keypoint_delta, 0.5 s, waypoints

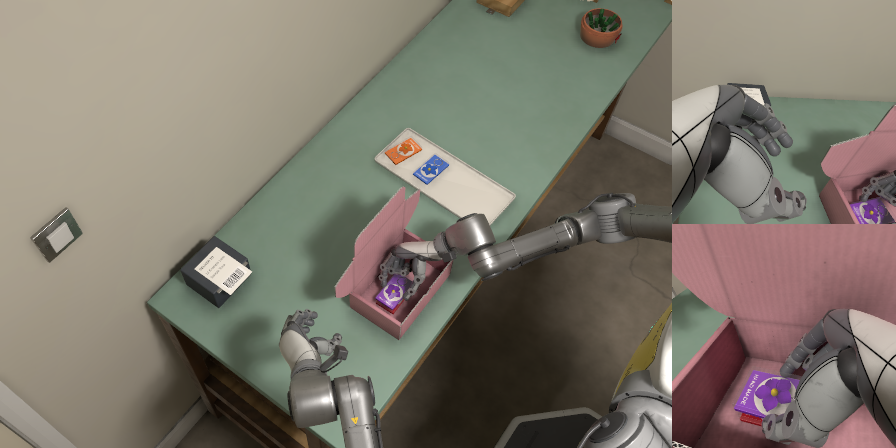R 101 1460 788, -36 78 -52, -80 4 60, 29, tips 13 19 134, 17 80 136, 7 48 68, -11 47 60. L -58 1282 603, 45 67 59, 80 0 -60, 48, tips 13 -19 134, 25 -83 135, 6 -83 135, -11 -84 131. Base. Camera 1500, -2 83 55, 100 3 0

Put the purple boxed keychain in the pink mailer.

R500505500503501498496501504t500499500i500502500m500499500r500499500 L500500500497500503504500497t500500500i500500500m500500500 B500500500
